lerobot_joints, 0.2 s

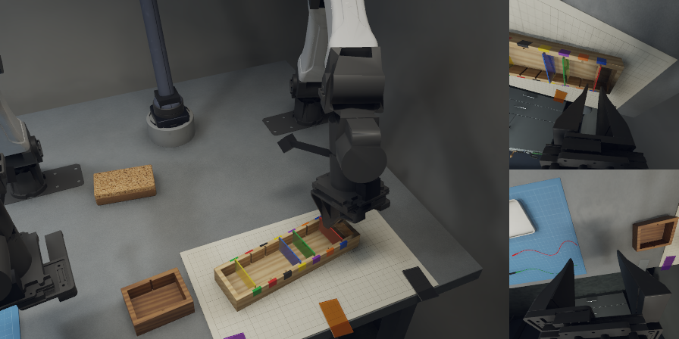R joints 0 25 75 80 87 -3, 397 -293 114, -1 5 -100, -5 100 5, 75. L joints 21 19 95 53 95 30, 405 160 58, 24 1 -97, -17 98 -3, 20. Camera 871 -175 656, -69 29 -66, 39 92 0
{"right_j1.pos": 0.1, "right_j2.pos": 24.9, "right_j3.pos": 75.1, "right_j4.pos": 80.4, "right_j5.pos": 87.2, "right_j6.pos": -2.7, "right_grip.pos": 100, "left_j1.pos": 21.1, "left_j2.pos": 19.5, "left_j3.pos": 94.6, "left_j4.pos": 53.5, "left_j5.pos": 95.5, "left_j6.pos": 30.5, "left_grip.pos": 27}

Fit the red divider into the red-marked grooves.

{"right_j1.pos": 0.1, "right_j2.pos": 24.9, "right_j3.pos": 75.1, "right_j4.pos": 80.4, "right_j5.pos": 87.2, "right_j6.pos": -2.7, "right_grip.pos": 100, "left_j1.pos": 21.1, "left_j2.pos": 20.8, "left_j3.pos": 94.6, "left_j4.pos": 53.5, "left_j5.pos": 95.3, "left_j6.pos": 30.5, "left_grip.pos": 27}
